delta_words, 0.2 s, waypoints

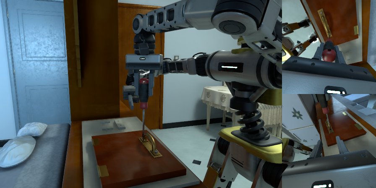R -8 184 763, 16 41 -90, -98 0 -17, 45. L 11 104 623, 0 100 0, -96 0 27, 33. Base. Camera 298, 0 17 98, 100 0 0

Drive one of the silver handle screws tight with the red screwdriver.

R down 1 L left 2 down 2 near 2 cw 30 close 33 B500500500
